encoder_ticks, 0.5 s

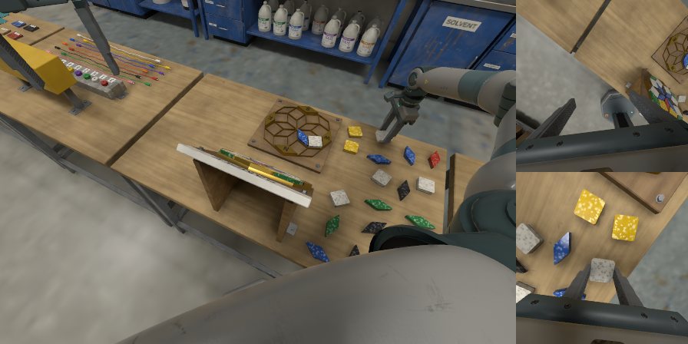R joints 67 68 -97 54 -80 62 -82, 533 -735 45, 0 0 -100, 92 -40 0, 53. L joints 113 33 -96 92 -70 96 -121, 621 173 470, 0 0 -100, 0 -100 0, 128. Torso joints 862. Base. Head -20 57. Camera 122 -27 734, 51 -18 -84, -34 -94 0
2811,2816,947,2665,1135,2753,1119,53,3335,2424,959,3095,1246,3143,672,128,862,0,0,2048,1820,2696

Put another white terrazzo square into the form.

2902,2797,908,2800,1068,2794,1486,43,3334,2424,959,3095,1246,3143,672,128,863,0,0,2048,1821,2695
